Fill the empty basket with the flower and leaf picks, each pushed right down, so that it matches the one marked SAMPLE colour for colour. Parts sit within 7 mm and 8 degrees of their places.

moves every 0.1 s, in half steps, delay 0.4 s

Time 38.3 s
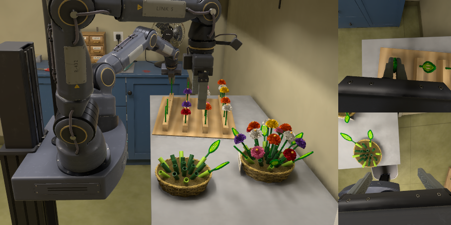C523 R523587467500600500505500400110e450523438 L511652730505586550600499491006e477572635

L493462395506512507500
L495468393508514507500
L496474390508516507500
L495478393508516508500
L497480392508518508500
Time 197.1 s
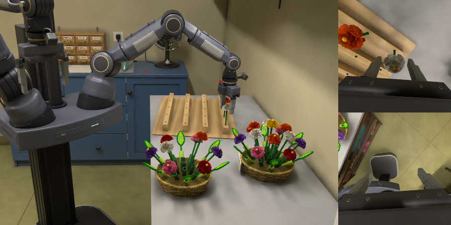C523 R416587486500600500427500432110e347523523 L573658623500600500542500409062e508557617

L498496500500500500460
L498498500500500500460
hold
L496498501500500500460
L496498501500500500490
L498498500500500500490
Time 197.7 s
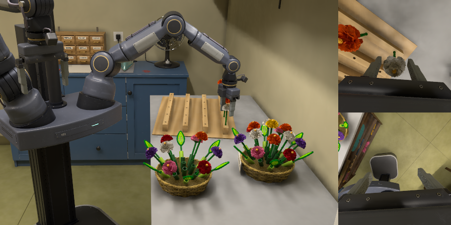C523 R416587486500600500427500432110e347523523 L573659623500600500542500409060e508557617

L498498500500500500490
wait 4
L498476500
L498452500
L496430499
L493416495
L480412476498500500500
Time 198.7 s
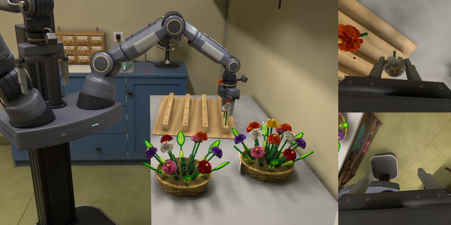C523 R416587486500600500427500432110e347523523 L573657623500600500542500409048e507556617

L466416456496502499500
L454426438494502499500
L445436428492504500500
L440448421492504500500
L440458421490504500500
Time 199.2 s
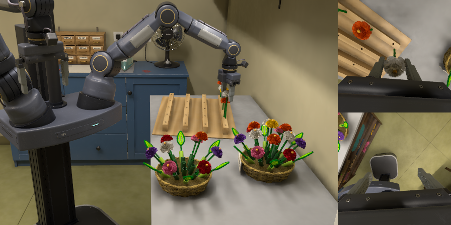C523 R416587486500600500427500432110e347523523 L570637618501600498541498409048e498544617

L439462417490504500500
L439468417490504500500
L438474415490504500500
L438476413490504500500
L438480413489504498500
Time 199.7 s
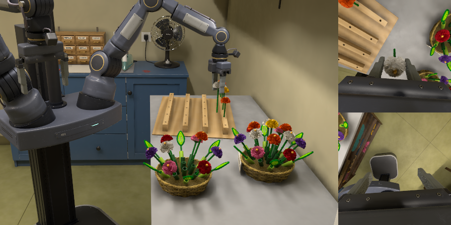C523 R416587486500600500427500432110e347523523 L555623597501600490538491408048e484532617

L437484409489504498500
L438490411490504500500
L438496411490504500500
L439502411489504498500
L441508410489504498500
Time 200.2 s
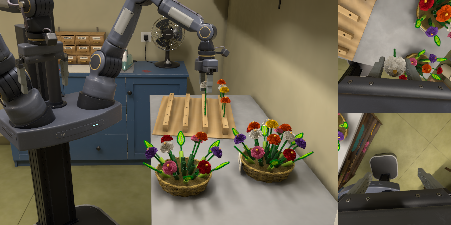C523 R416587486500600500427500432110e347523523 L538618573502598481534482408048e475526618

L444518412490504500500
L449532415490504500500
L464552430492502500500
L478568445494502499500
L490566463496502499500
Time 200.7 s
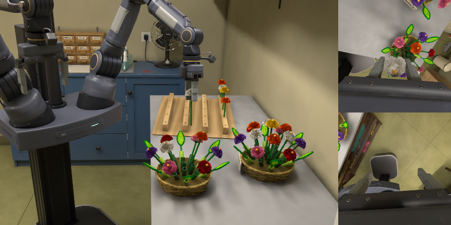C523 R416587486500600500427500432110e347523523 L523620548502596472531473409048e473526613

L496552480
L499528494498500498500
hold
hold
hold
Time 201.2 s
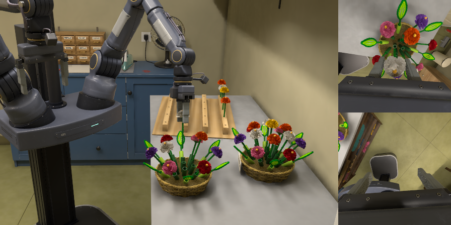C523 R416587486500600500427500432110e347523523 L517635534501595468529469409048e479530601

hold
hold
hold
L500500502
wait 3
L500506498
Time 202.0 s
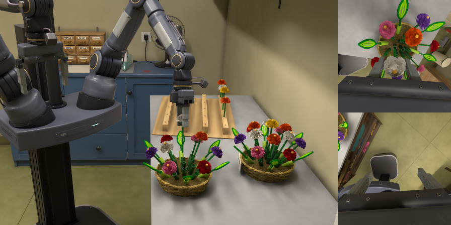C523 R416587486500600500427500432110e347523523 L517637534502595467529468410048e479531601

L500516492500498502500
L500524490
L500528490
L498532490
L498532490
L498528492
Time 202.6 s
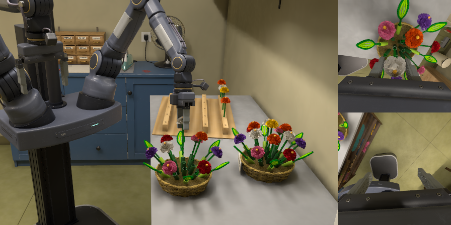C523 R416587486500600500427500432110e347523523 L518639533501595468530469410048e480532599

L499522494
L499512496
hold
hold
hold
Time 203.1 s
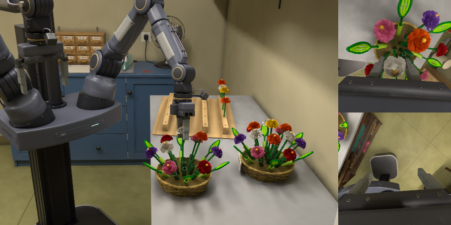C523 R416587486500600500427500432110e347523523 L518648530501595468530469410048e484536593

L498506500500500498515
hold
hold
hold
hold
hold
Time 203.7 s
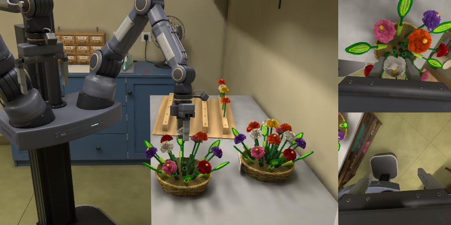C523 R416587486500600500427500432110e347523523 L518648530502595468530469410048e484536593

hold
hold
hold
L499478506
L500456516
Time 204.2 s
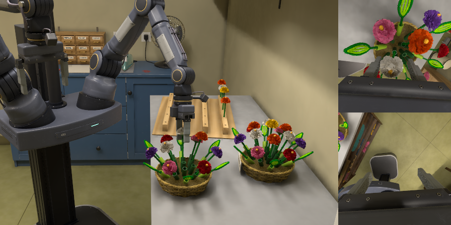C523 R416587486500600500427500432110e347523523 L518649530502595468530469410063e484537593

L506440536
L514438556500498500500
L529450576504492501500
L540468589508484500500
L546480598511478502500
